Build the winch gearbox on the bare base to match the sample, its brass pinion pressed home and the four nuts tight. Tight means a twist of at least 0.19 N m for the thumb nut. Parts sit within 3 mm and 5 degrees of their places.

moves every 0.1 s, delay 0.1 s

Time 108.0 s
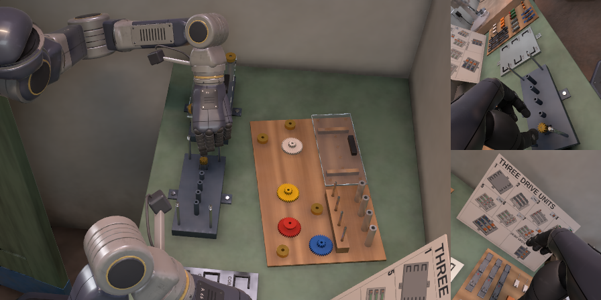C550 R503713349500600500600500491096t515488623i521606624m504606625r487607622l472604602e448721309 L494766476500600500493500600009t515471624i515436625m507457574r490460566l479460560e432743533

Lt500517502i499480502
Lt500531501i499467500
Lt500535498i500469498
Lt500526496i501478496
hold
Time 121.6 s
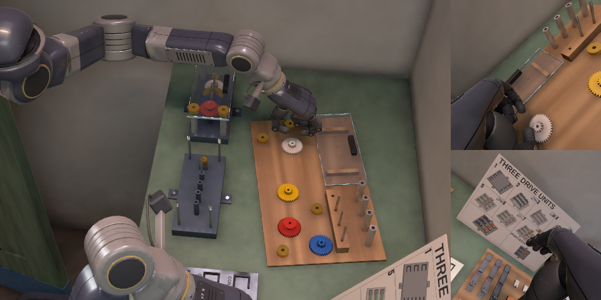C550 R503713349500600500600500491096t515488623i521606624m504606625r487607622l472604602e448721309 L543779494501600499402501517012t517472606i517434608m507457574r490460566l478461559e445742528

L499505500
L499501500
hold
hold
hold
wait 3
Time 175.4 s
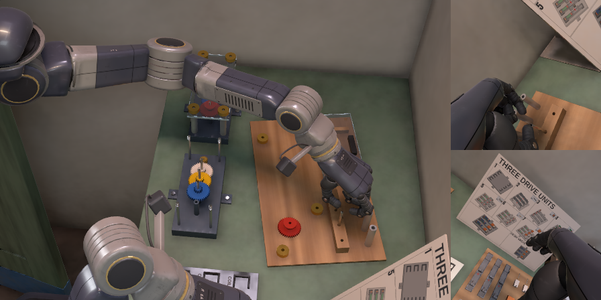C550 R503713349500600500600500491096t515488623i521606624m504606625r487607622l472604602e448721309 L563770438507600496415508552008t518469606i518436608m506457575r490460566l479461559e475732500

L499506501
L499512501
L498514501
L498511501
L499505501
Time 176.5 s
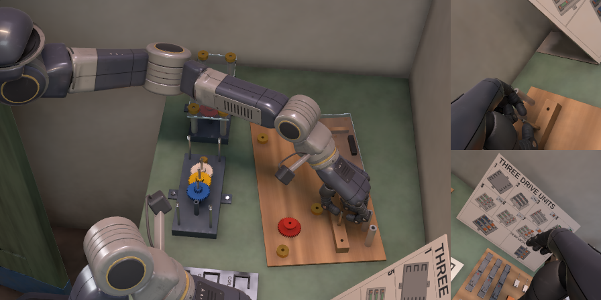C550 R503713349500600500600500491096t515488623i521606624m504606625r487607622l472604602e448721309 L563776438507600496415508552003t518466606i518440608m506457575r490460566l479461559e474735500

Li501505500
Lt500499500i500505500
Lt500498500i500505500
Lt500497500
Lt500500499i500501499m500500499
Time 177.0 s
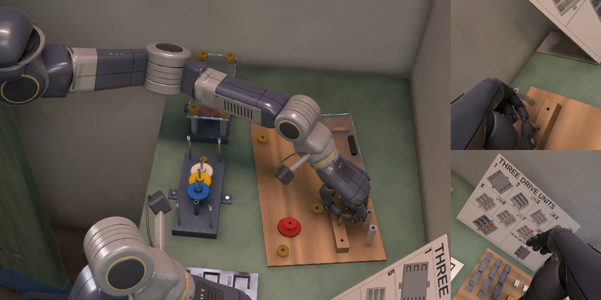C550 R503713349500600500600500491096t515488623i521606624m504606625r487607622l472604602e448721309 L563776438507600496415508552000t517464606i519446608m506457575r490460566l479461559e474735500

Lm500500498r500499498l500500499
Lm500500497l500500498
Lt500498499i500502499m500500497r500500497
Lr500500498l500499498
Lm500500498
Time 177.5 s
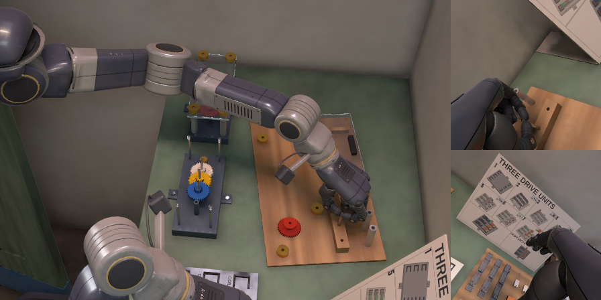C550 R503714349500600500600500491096t515488623i521606624m504606625r487607622l472604602e448721309 L563776438507600496415508552000t517464606i519447608m507457572r490459564l479461558e474735500

hold
L499498500
L499492501
L499484501t501498500
L499474500
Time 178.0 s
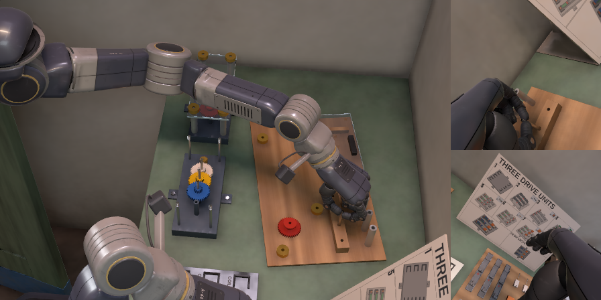C550 R503714349500600500600500491096t515488623i521606624m504606625r487607622l472604602e448721309 L563775438507600496415508552000t517464606i519447608m507457570r490459563l478460556e474735500

L497469500
L488474501e500489508
L477481503500499500500e493495517
L463488505500498500500e486503524
L453493506500497500500e480509527
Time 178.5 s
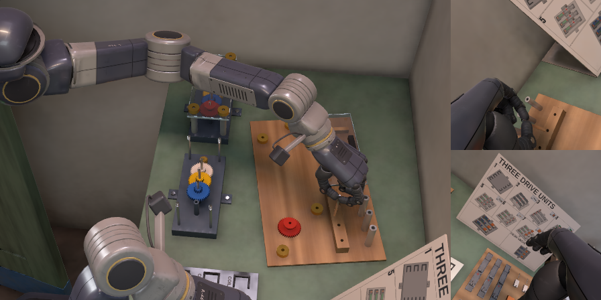C550 R503714349500600500600500491096t515488623i521606624m504606625r487607622l472604602e448721309 L556761439507600496415508551000t518463606i519447608m507457570r490459563l478460556e472730507

L448495506499497500500e478510526
L446496505499497500500e477510524
L446496505500497500500
L447496506500497500500
L447495506500497500500e479508516
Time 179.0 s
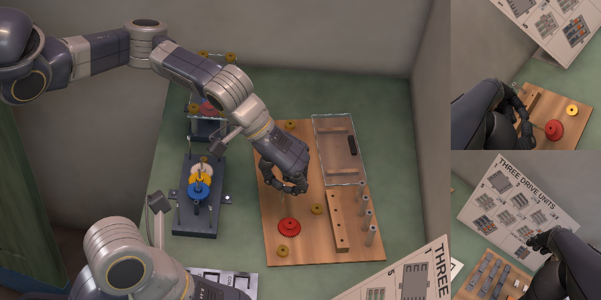C550 R502713349500600500600500491096t515488623i521606624m504606625r487607622l472604602e448721309 L530758442509599496412510546000t518463606i519447608m507457570r490459563l478460556e461735519

L446495506500497501500e480505515
L446496505500497501500e481505512
L448496505500497500500e482506510
L455500505500497500500e483507508
L464506504500498501500e485508504
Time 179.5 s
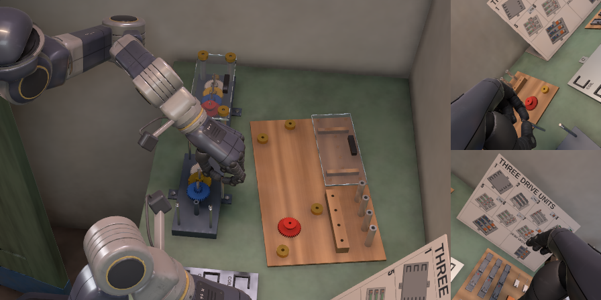C550 R503713349500600500600500491096t515488623i521606624m504606625r487607622l472604602e448721309 L501756445511599496409512541000t518463606i519447608m507457570r490459563l478460556e449739527

L479510502e488508502
L491513500e491508500
L497509500
L499504500
hold
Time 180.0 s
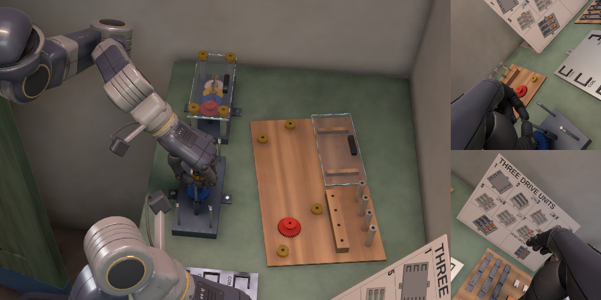C550 R503714349500600500600500491096t515488623i521606624m504606625r487607622l472604602e448721309 L491761446510599496409511539000t518463606i519447608m507457570r490459563l478460556e442744528

hold
hold
L499501500502499501500
L500501500503499502500
L500501500502500501500
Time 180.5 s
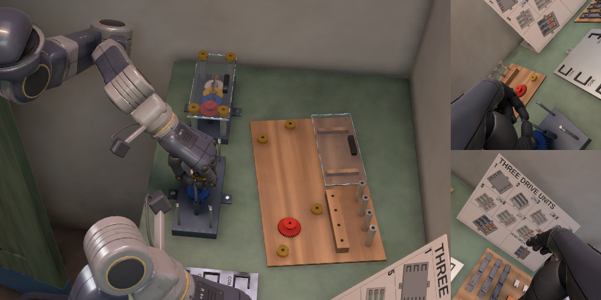C550 R503713349500600500600500491096t515488623i521606624m504606625r487607622l472604602e448721309 L491761446509600497408510539000t518463606i519447608m507457570r490459563l478460556e443744528

L499502500
L498503500
L499503500
L499502500
hold
